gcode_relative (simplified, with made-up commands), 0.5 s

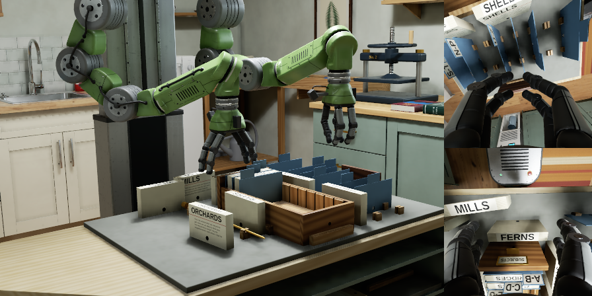R 360 17 109, 0 0 -100, 0 100 0, 126, tips 18 -74 146, 18 74 147, -18 74 147, -18 -74 147. L 514 271 167, 0 -1 -100, -96 29 -1, 15, tips 18 15 146, 18 -16 146, -18 -16 147, -18 16 147. Base. Camera 1606 -872 446, -81 56 -19, 58 82 -3

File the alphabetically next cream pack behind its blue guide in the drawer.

T1 G91 G1 X0.0 Y-1.3 Z-22.7 A0.0 B0.0 C0.0 S113.3
T1 M100 (thumb) 0.0 10.9 0.1
T1 M100 (index) 0.0 -10.9 0.0
T1 M100 (middle) 0.0 -10.5 0.1
T1 M100 (ring) 0.0 10.5 0.1
T2 G91 G1 X0.0 Y0.0 Z0.0 A0.0 B0.0 C0.0 S15.5
